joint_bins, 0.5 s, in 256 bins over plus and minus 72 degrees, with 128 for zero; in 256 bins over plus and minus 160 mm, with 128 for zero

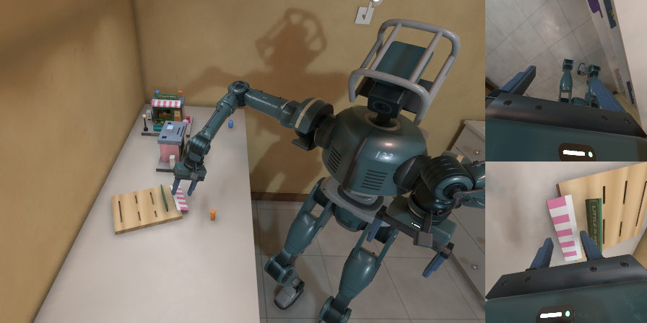R joints 64 91 -82 110 68 -59 -39, 406 -488 831, 32 -13 -94, 86 -39 34, 52. L joints -26 135 51 113 132 -87 52, 359 211 1110, 0 0 -100, 0 -100 0, 110. Torso joints 344. Base. Camera 898 208 1624, -61 -51 -60, -68 73 7

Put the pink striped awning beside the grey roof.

124 123 126 122 124 134 129 122 128 128 128 128 128 128 128 255 128 128 128 128
